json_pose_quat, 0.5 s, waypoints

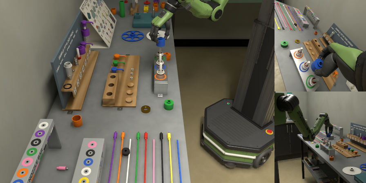R 610 -177 221, 0 0 -100, 100 -7 0, 37, tips 15 21 124, 23 72 126, 6 73 125, -10 43 56. Base. Camera 1364 784 857, -42 -66 -62, -83 55 -3
{"arm": {"position": [0.610, -0.177, 0.221], "rotation": [0.000, -0.731, -0.683, 0.002], "gripper": 0.037, "thumb": [0.015, 0.021, 0.124], "index": [0.023, 0.072, 0.126], "middle": [0.006, 0.073, 0.125], "ring": [-0.010, 0.043, 0.056]}, "base": [0.000, 0.000, 0.000]}

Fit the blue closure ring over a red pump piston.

{"arm": {"position": [0.631, -0.150, 0.197], "rotation": [0.000, -0.702, -0.712, -0.001], "gripper": 0.022, "thumb": [0.017, 0.037, 0.121], "index": [0.022, 0.064, 0.124], "middle": [0.006, 0.064, 0.123], "ring": [-0.010, 0.042, 0.057]}}
